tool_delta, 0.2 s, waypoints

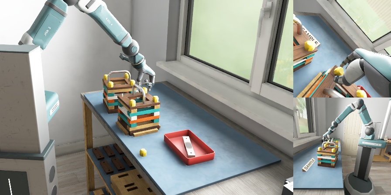R 8 539 1408, -9 99 -6, 85 11 52, 21, tips 14 21 125, 15 71 126, 6 44 74. Base. Camera 714, 1 38 92, 100 -3 0

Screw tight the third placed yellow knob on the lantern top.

R502499499494468456489t501507500i500494500m500500500 B500500500
